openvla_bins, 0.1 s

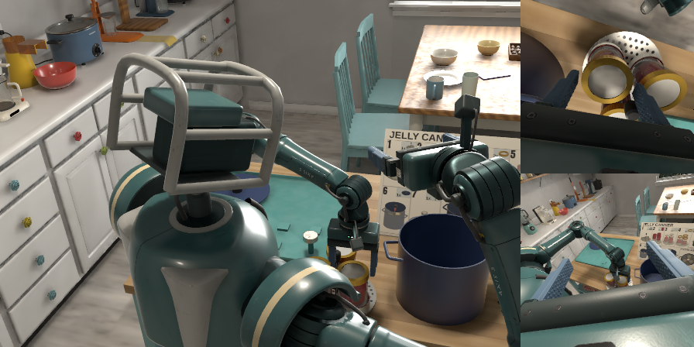R 229 -39 867, -17 -27 95, 98 -17 13, 110. L 216 219 1340, 7 86 51, -96 -9 28, 81. Base. Camera 1876, -8 -86 -51

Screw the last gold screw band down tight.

128 128 128 128 128 128 255 128 127 128 125 95 109 188 128 128 128
